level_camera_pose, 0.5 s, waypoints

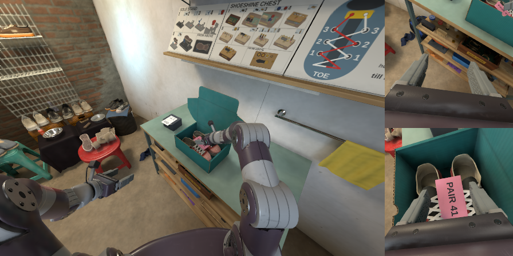R 63 595 608, -48 65 59, 77 0 63, 77. L -313 536 317, 26 59 76, 95 0 -33, 77. Base. Camera 709, 0 64 77, 100 0 0
R516649402452565559577500563077 L422634329526559576595500467077 B500500500

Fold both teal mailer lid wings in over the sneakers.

R522638386450563560577499564077
